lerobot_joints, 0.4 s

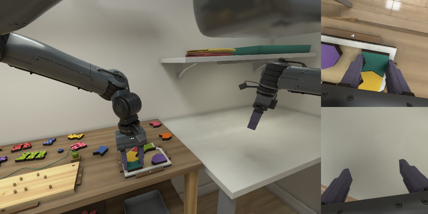R joints -39 2 -10 139 61 -90 92, 214 -246 99, 17 12 -98, 57 -82 0, 94. L joints 44 62 -92 122 -59 -40 138, 243 267 28, 1 0 -100, 0 100 0, 45. Torso joints 500. Base. Camera -221 325 365, 90 -32 -29, -35 -94 -4
{"right_j1.pos": -38.8, "right_j2.pos": 1.7, "right_j3.pos": -10.1, "right_j4.pos": 139.4, "right_j5.pos": 61.2, "right_j6.pos": -90.5, "right_j7.pos": 92.4, "right_grip.pos": 100, "left_j1.pos": 43.5, "left_j2.pos": 61.9, "left_j3.pos": -92.3, "left_j4.pos": 121.7, "left_j5.pos": -58.9, "left_j6.pos": -40.4, "left_j7.pos": 138.5, "left_grip.pos": 48, "t1.pos": 500.2, "forward.pos": 0.0, "left.pos": 0.0, "turn_left.pos": 0.0}

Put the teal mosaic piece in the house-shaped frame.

{"right_j1.pos": -38.9, "right_j2.pos": 1.7, "right_j3.pos": -10.1, "right_j4.pos": 139.4, "right_j5.pos": 61.2, "right_j6.pos": -90.5, "right_j7.pos": 92.4, "right_grip.pos": 100, "left_j1.pos": 43.2, "left_j2.pos": 61.8, "left_j3.pos": -92.3, "left_j4.pos": 121.2, "left_j5.pos": -58.3, "left_j6.pos": -40.3, "left_j7.pos": 137.9, "left_grip.pos": 64, "t1.pos": 500.2, "forward.pos": 0.0, "left.pos": 0.2, "turn_left.pos": 0.0}
